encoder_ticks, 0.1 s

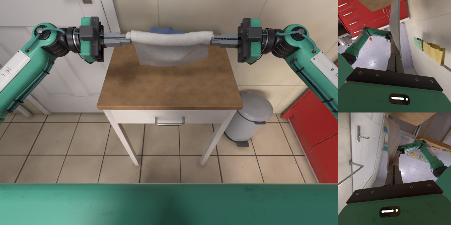R joints 45 50 -39 106 -41 51 -92, 570 -133 1004, 6 100 -2, -88 5 -47, 3. L joints 46 49 -39 107 -43 50 -90, 565 122 1010, 5 -100 -1, 88 4 47, 2. Torso joints 510. Base. Head 0 56. Camera 126 0 1288, 56 0 -83, 0 -100 0
2564,2620,1607,3255,1578,2623,1000,3,2570,2609,1606,3267,1562,2614,1023,2,510,0,0,2048,2049,2685

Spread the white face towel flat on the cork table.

2535,2630,1626,3289,1535,2583,931,0,2542,2620,1622,3302,1515,2573,959,0,510,0,0,2048,2049,2684
